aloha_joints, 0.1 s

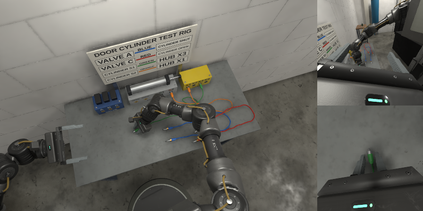R joints 61 25 -84 70 -56 3 -145, 550 -109 876, -3 51 -86, 100 5 0, 28. L joints 64 42 -50 101 -50 46 -136, 488 93 1282, -27 -96 -10, -91 28 -30, 110. Torso joints 880. Base. Camera 231 -115 2052, 32 -14 -94, -44 -90 -1
[1.111, 0.738, -0.879, 1.759, -0.864, 0.797, -2.379, 1.00, 1.067, 0.439, -1.474, 1.224, -0.969, 0.059, -2.537, 0.26, 0.880, 0.000, 0.000, 0.000]

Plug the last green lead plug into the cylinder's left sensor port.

[1.111, 0.738, -0.879, 1.759, -0.864, 0.796, -2.378, 1.00, 1.068, 0.440, -1.474, 1.226, -0.971, 0.059, -2.536, 0.00, 0.880, 0.000, 0.000, 0.000]
